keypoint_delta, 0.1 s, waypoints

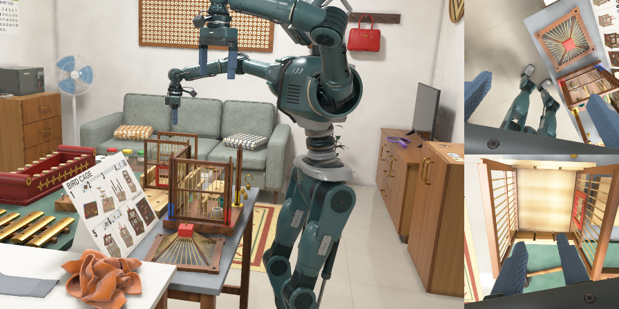R -243 376 2104, 0 100 0, 9 0 -100, 34. L -38 92 1301, 0 100 0, -66 0 75, 110. Base. Camera 689, 1 24 97, 100 -5 0

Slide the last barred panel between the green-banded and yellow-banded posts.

R489513563511500500489500500 L500500500501500501499500498 B500500500
